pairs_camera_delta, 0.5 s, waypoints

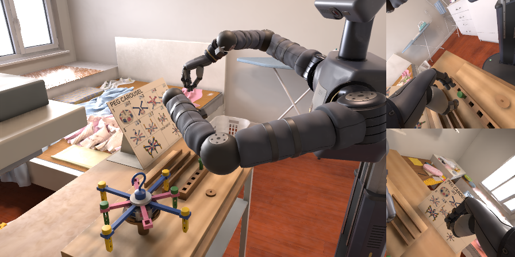R -11 -157 1157, -14 90 42, -98 -17 3, 0, tips 13 43 122, 22 51 126, 4 51 126, -12 51 122, -28 53 109. L 25 62 1058, 0 91 41, -68 30 -67, 31, tips 15 -24 124, 24 -70 125, 7 -71 125, -10 -40 66, -21 -39 59. Base. Camera 1486, 0 -91 -41

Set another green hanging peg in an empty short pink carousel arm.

R: position x=-1 y=+3 z=+4 rotation rx=+0.2 ry=+0.3 rz=-0.2 thumb thumb_x=+2 thumb_y=+0 thumb_z=+1 index index_x=-1 index_y=-2 index_z=-1 middle middle_x=+0 middle_y=-2 middle_z=-1 ring ring_x=+0 ring_y=+0 ring_z=+0 little little_x=+0 little_y=+0 little_z=+0 | L: position x=+7 y=+15 z=+16 rotation rx=+0.4 ry=+2.1 rz=+0.9 grip=-1 thumb thumb_x=+0 thumb_y=+0 thumb_z=+0 index index_x=+0 index_y=+0 index_z=+0 ring ring_x=+0 ring_y=+0 ring_z=+0 little little_x=-1 little_y=+0 little_z=-1 | base forward=+0 left=+0 turn_left=+0.0
